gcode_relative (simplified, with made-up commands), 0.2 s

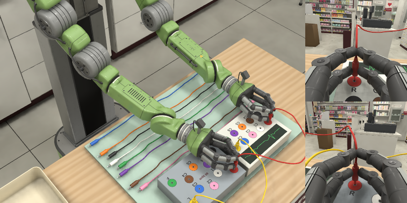R 805 -33 111, 98 22 0, 22 -97 6, 0, tips 18 -5 147, 18 7 148, -18 9 147, -18 -13 147. L 763 194 105, 100 -1 -3, -1 -100 4, 0, tips 18 7 148, 18 -6 148, -18 -12 147, -18 10 147. Base. Camera 1128 -628 1082, -50 44 -75, 67 75 -1

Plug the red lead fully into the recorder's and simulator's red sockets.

T1 G91 G1 X0.2 Y0.0 Z-2.6 A0.0 B0.0 C0.0 S0.4
T2 G91 G1 X0.3 Y0.1 Z-2.9 A-0.4 B0.3 C0.0 S0.0
